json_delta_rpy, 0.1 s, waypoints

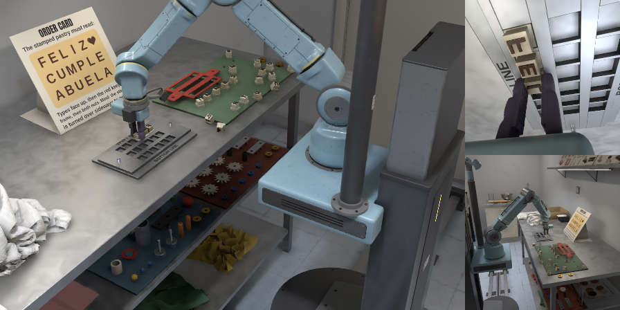R 540 247 882, -1 -1 -100, -100 -1 1, 17. Base. Camera -457 1304 1739, 46 -70 -55, -84 -54 -1

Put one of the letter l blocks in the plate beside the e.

{"arm": {"position": {"x": 0.0, "y": 0.1, "z": 0.4}, "rotation": {"roll": 0.5, "pitch": 0.0, "yaw": 0.0}, "grip": 0.32}, "base": {"forward": 0.1, "left": -0.1, "turn_left": 0.0}}
